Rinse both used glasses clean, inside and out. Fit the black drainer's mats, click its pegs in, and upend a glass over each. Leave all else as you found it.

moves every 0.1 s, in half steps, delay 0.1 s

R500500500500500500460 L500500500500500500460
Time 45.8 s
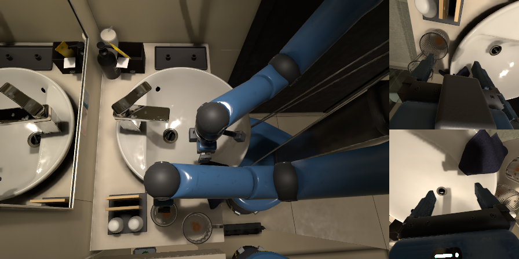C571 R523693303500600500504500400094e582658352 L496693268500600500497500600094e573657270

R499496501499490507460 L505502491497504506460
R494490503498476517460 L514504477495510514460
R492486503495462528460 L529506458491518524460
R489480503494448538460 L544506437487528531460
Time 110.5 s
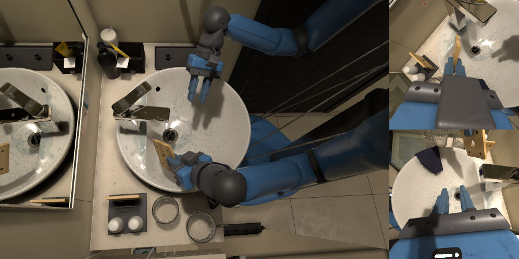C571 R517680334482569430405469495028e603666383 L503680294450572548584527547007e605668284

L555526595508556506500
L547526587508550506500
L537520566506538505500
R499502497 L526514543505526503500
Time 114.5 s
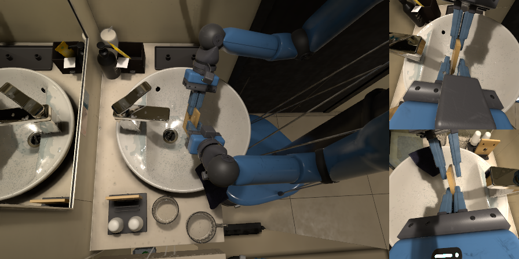C571 R516686328482569430405469495007e603666382 L516686316475565571595531506022e608668283

R491480575510510516500 L498470457498490495500
R480494597517516526500 L477482456498478490500
R469508616522522533500 L451498454496462485500
R462516626526524539500 L426510445495446478500
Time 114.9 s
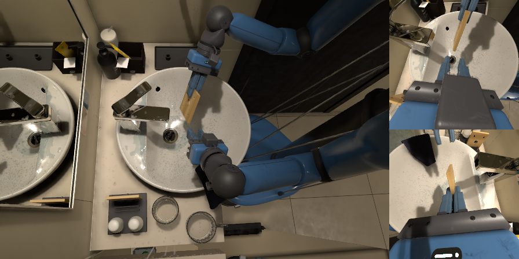C571 R514683343469571437409459499007e607667384 L515681308471567568595527514022e605668284

R460520630529526541500 L409514435492434474500
R462524630530526539500 L402518427491426472500
R464526631531526537500 L400518421493422472500
R466530628532526535500 L405514421491422472500
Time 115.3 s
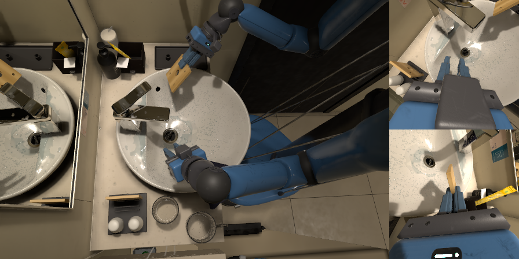C571 R505688375436567463427432503007e620669386 L494684292456578544578509562022e590669281

R468532622533524533500 L415512426490428469500
R474542605529520527500 L424508431491432467500
R481556577522516519500 L433504435490436464500
R488562548512510512500 L442502441491442463500
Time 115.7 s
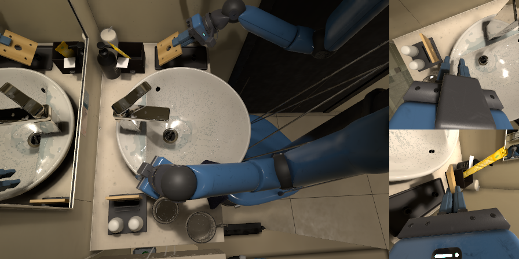C571 R498696399418556488444417497007e624669386 L476687276461591515536500593022e568665278

R495558520506506505500 L450500447493448463500
R499542506 L461496457495456469500
R500518500 L471496468495468478500
L484496482495482487500
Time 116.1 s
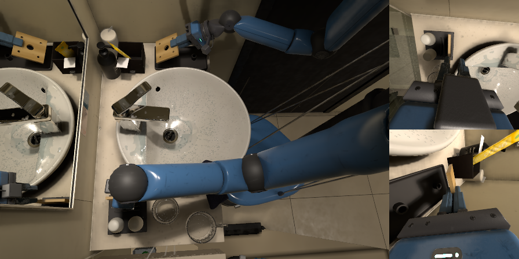C571 R497707404416553494447415496007e623669386 L465687265483598500500500600022e549656275

L496496494
L500498500
L500500500500500500500
L500500500
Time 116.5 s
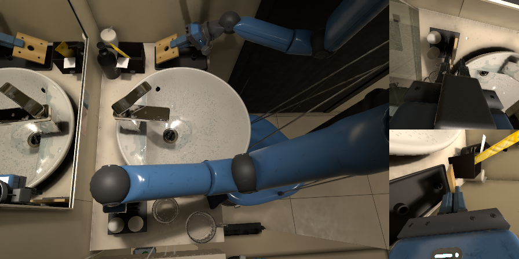C571 R497707404416553494447415496007e623669386 L464687263487599498495501600022e546655275

hold
hold
hold
R501514503 L500516500501500494500
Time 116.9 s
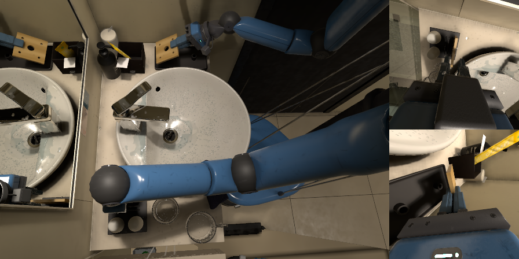C571 R497707404416553494447415496007e623669386 L464687263487599498494501600022e546655275

R500530504497502501500 L500534500502500486500
R498532504 L500548500503500484500
R499526502 L498556499503498484500
R500520500 L501556498502498487500
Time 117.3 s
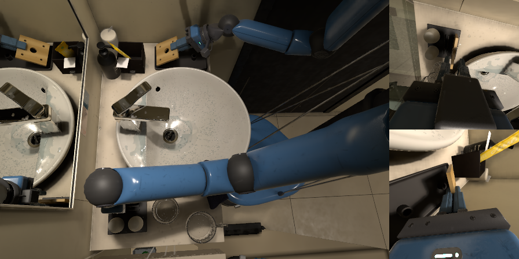C571 R497713404415553494447415497007e622669386 L464695263497600500494500600022e543652274

R501516498 L501548498
R503512499 L502540501
R503508499 L502532501
L500518500
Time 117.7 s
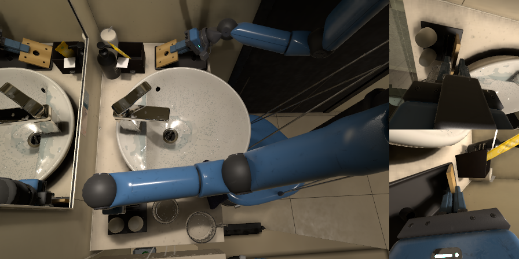C571 R497716404415553494447415497007e622669386 L464706263501600500494500600022e542652274

L500504500
hold
hold
hold
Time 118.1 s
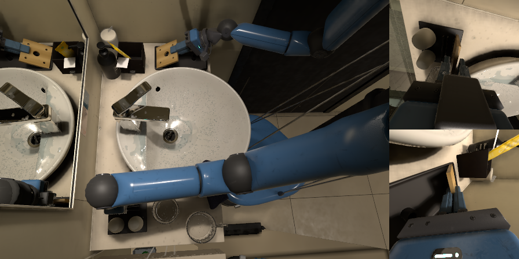C571 R497716404415553494447415497007e622669386 L464707263501600500494500600022e543652274

R502498501500500500531 L500500500500500500478
hold
hold
hold
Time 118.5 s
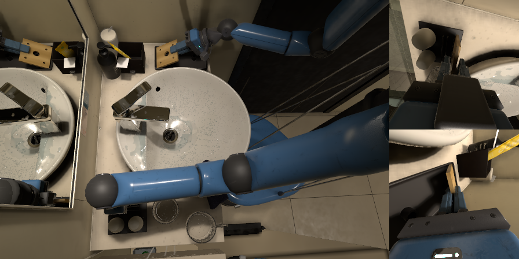C571 R497716404415553494447415497023e622669386 L464707263501600500494500600022e542652274

hold
R500500500
hold
hold
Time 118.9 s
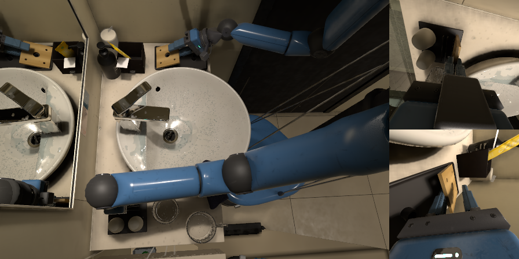C571 R497716404416553494447415497038e622669386 L464707263501600500494500600007e542652274

R506494501 L500486500
R517484501 L500464500
R533474500 L505448503500506504500
R548464501 L514442509502512514500
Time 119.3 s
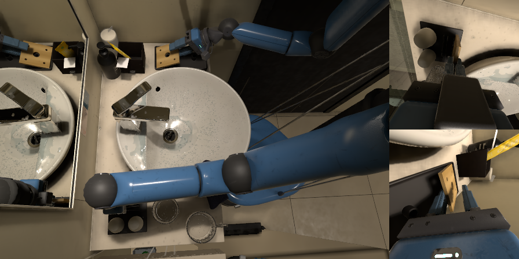C571 R499714405416553494447415497038e626669385 L464702263500600500494500600007e543652274

R548462487495496496500 L525444518504522529500
R533460467491492491500 L535446528506536543500
R520458445485488486500 L544448539507546550500
R514450416475482477500 L554448550509554555500
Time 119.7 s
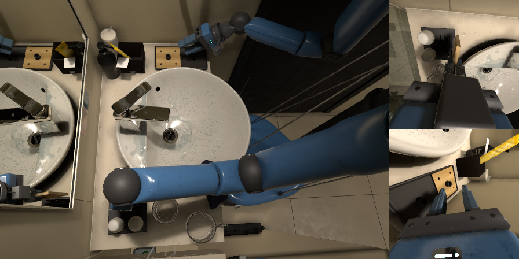C571 R508706400418557488443418499038e632669383 L470690268475597506516498599007e561662276

R512444395472476471500 L568456561510564553500
R513444384471474468500 L580478574506572543500
R516448379470476466500 L589500582503576530500
R516454377472476467500 L589518587502574519500
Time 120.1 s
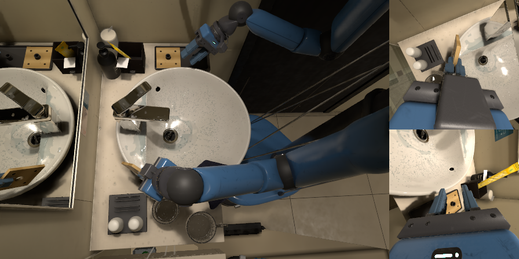C571 R511694377436567463426433504038e625669385 L486682283452583530561506579007e587669280

R516456374472474465500 L586526590502572514500
R516458373473474463500 L582522592506570516500
R516462379475476464500 L577514590508566521500
R516468392480480468500 L570508585510560525500
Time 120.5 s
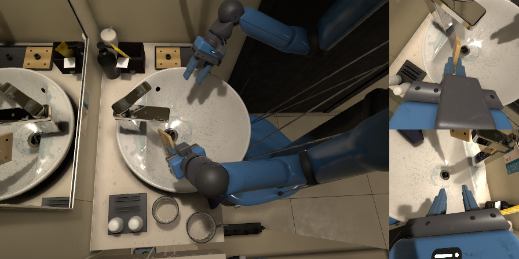C571 R515685350464571440411455500038e611668385 L504687302465576554591516538007e601669283

R512476419484484477500 L560502575513550524500
R506486459490490489500 L545500555511536519500
R501500480 L526500534507524512500
R495518469497498496500 L510500516
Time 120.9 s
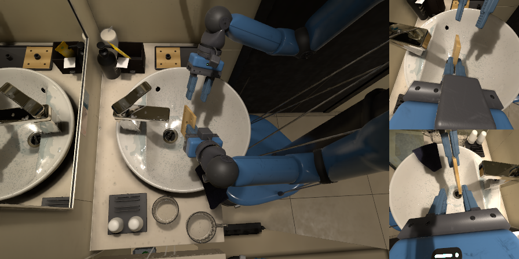C571 R517681336480570431405468495038e604667383 L515687315473567569595528510007e607668283

R491528458 L503500504
R490530460
R492526470
R498514486
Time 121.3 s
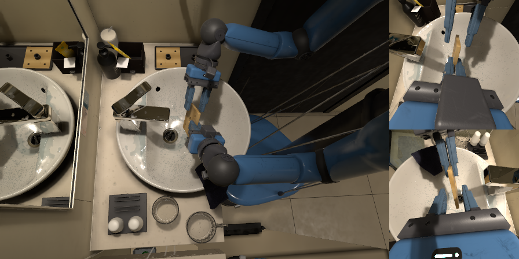C571 R516687327482569430405469495038e603666381 L516687318475566571595530505007e608668283

R501502498
hold
hold
R500500500500500500462
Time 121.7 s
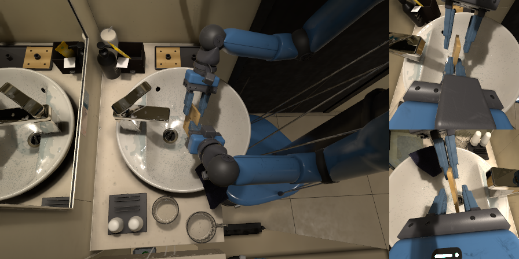C571 R516688326481569430405469495038e603666381 L516687318475566571595530506007e608668283

hold
hold
hold
hold
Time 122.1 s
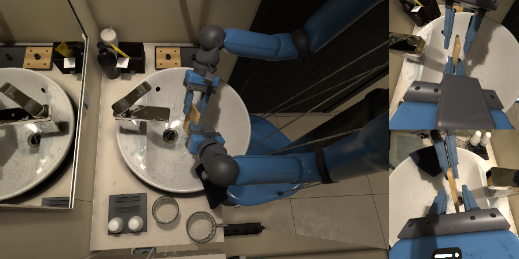C571 R516688326481569430405469495034e603666381 L516687317475566571595530506007e608668283

hold
hold
hold
hold
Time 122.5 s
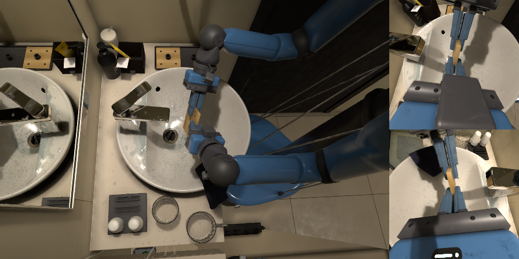C571 R516688326481569430405469495007e603666381 L516687317475566571595530505007e608668283

hold
L499498502500500500540
L499498502500500500540
L500500500500500500540
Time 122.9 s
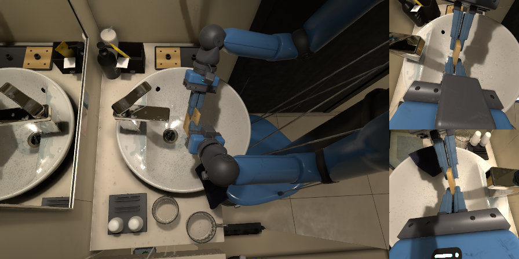C571 R516687327481569430405469495007e603666381 L516687317475566571595530505007e608668283

L500500500502500501540
L500500500500500500532
hold
hold
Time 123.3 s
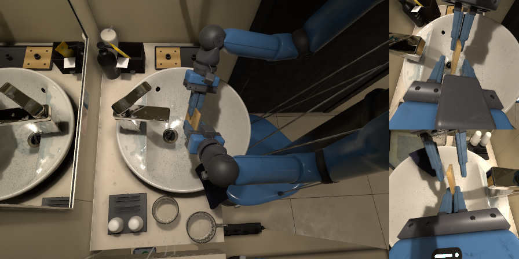C571 R516688326481569430405469495007e603666381 L516687318475566571595530505047e608668283

hold
hold
hold
R502494505 L503494493
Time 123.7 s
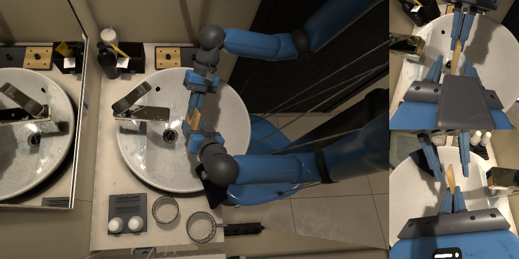C571 R516688326481569430405469495007e603666381 L516687318475566571595530505053e608668283

R506482520 L509478477
R508474539501502503500 L508470464501498498500
R509478560506506512500 L500472453500492496500
R511490579510512520500 L482484445495484491500
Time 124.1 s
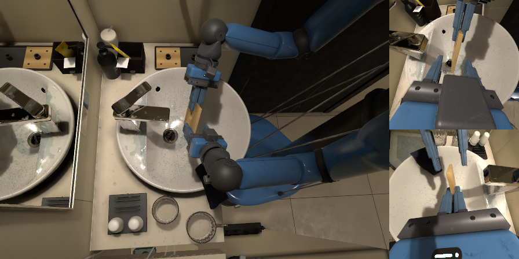C571 R517684331480569431405468495007e604667382 L517683313475566571595530506053e607668284

R510506596514516531500 L454500434493472483500
R508518608518520537500 L433514422491460476500
R508522614521524539500 L420518411491452473500
R509524615523524540500 L417520405489448472500
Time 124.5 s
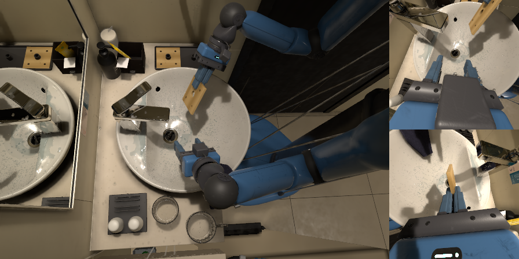C571 R519686355454568443416446503007e625669385 L506683296468573560594517529053e594669281

R511526616524526538500 L416522402487448472500
R511526616527526537500 L416522402487448472500
R510526618528526538500 L416520402488448474500
R512528614528528535500 L416520402487448476500
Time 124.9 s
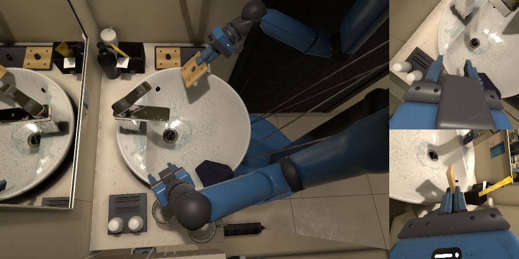C571 R521691380427559466436423504007e643667380 L488688274466585541578502562053e576667275

R512528605525528532500 L416522402488448479500
R510536591523524526500 L419522406489450481500
R507550565517516519500 L423520410488454483500
R505560540510510511500 L433516422488460488500
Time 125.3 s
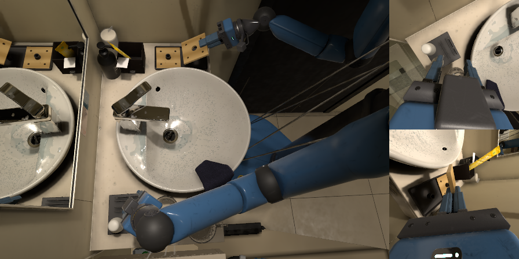C571 R523697400412546488453412500007e648665375 L472692256468592523553497585053e562662269

R502556519505506504500 L452512444491470491500
R502540505 L472508467494480495500
R502518501 L487502485
hold
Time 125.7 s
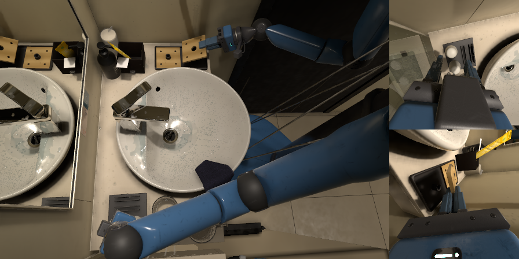C571 R524708405410542495458409498007e648666374 L461695243471595510532499595053e551656265

hold
hold
hold
hold
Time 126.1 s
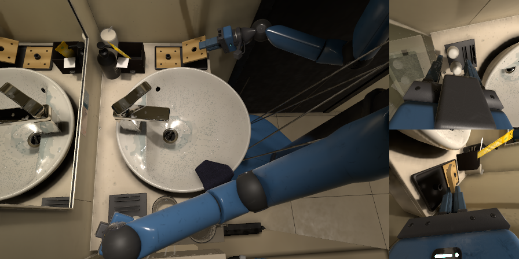C571 R524708405410542495458409498007e648666375 L461695242471595510531500595053e551656265

R500500500
R500506500 L500506500
R501522503 L497522501
R500532504 L493540501
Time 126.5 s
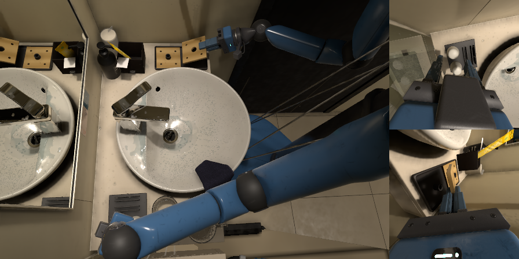C571 R524710405410542495458409498007e647666375 L460696242471595510531500595053e551656265

R500530504 L488554501
R501524503 L488560503
R500520500 L490556502
R500516500 L493546501
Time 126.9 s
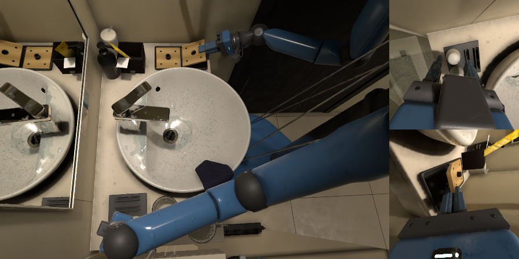C571 R524716406410542495458409498007e645666375 L458708243471595510531500595053e550655265

R504512500 L495536502
L496528503
L499514502
hold
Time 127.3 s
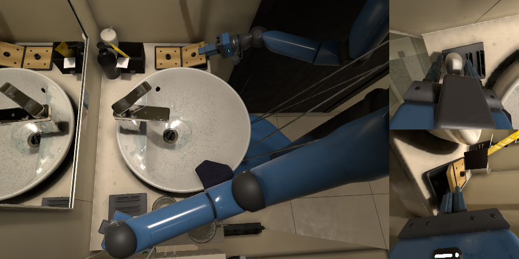C571 R524718406409542495458409498007e645666375 L457715243471595510531500595053e549655265

hold
L503482499
L505464498
L508454497
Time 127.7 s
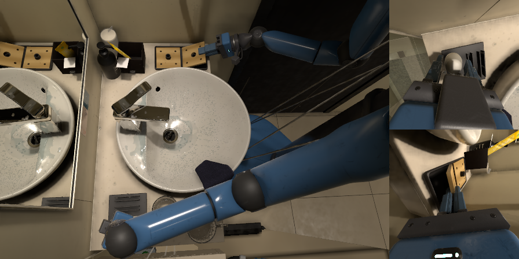C571 R524718406410542495458409498007e645666375 L457714243471595510531500595053e549655265

L508456497
L504478500
L504504502
L501526503
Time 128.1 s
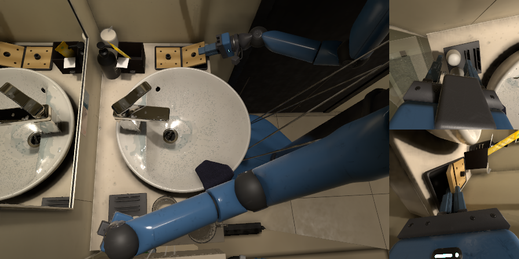C571 R524718406410542495458409498007e645666375 L459707243471595509531500595053e551656265

L496540503
L495540502
L495532502
L497518501
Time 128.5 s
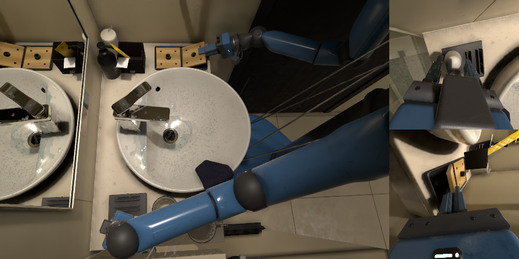C571 R524718406410542495458409498007e645666375 L458715243471595510531500595053e550655265

hold
hold
L505476498
L508454497
